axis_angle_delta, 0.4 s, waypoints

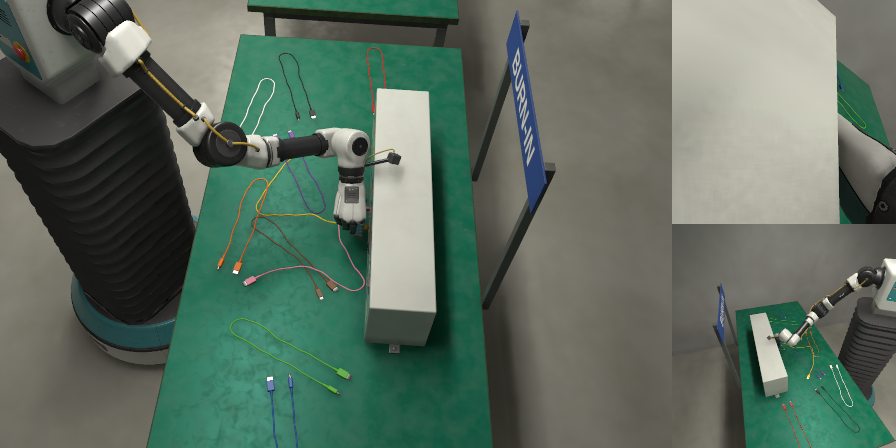R 234 -677 42, 3 -10 -99, -82 -56 3, 0, tips 18 35 106, 19 55 108, 6 46 63, -10 44 56, -22 42 50. Base. Camera -530 -1156 1344, 47 34 -82, 62 -78 3

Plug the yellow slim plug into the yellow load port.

position: 0.1 -0.3 0.0; rotation: 0.04 -0.16 0.99 2.8; gripper: 0.0; thumb: 0.3 2.2 -1.4; index: 0.7 -2.6 -2.3; middle: 0.0 0.0 0.0; ring: 0.0 0.0 0.0; little: 0.0 0.0 0.0
base: 0.0 0.0 0.0
